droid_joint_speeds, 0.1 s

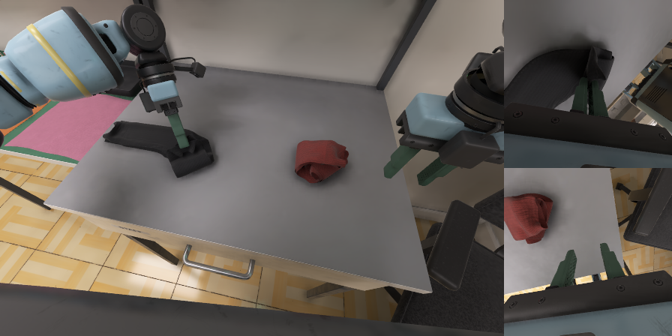R joints 144 54 -94 124 105 -93 81, 432 -223 233, 0 0 -100, -19 -98 0, 40. L joints 120 35 -81 77 115 -103 -15, 529 185 161, -47 -26 -84, -73 -42 54, 5. Torso joints 255. Base. Head 5 55. Camera 231 6 503, 57 5 -82, 9 -100 0

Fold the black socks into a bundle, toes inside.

[0.00, 0.00, 0.00, 0.00, 0.00, 0.00, 0.00, 0.64, -0.10, -0.03, 0.03, -0.18, 0.04, 0.00, -0.19, 0.98, 0.000, 0.000, 0.000, 0.00, 0.00, 0.00]
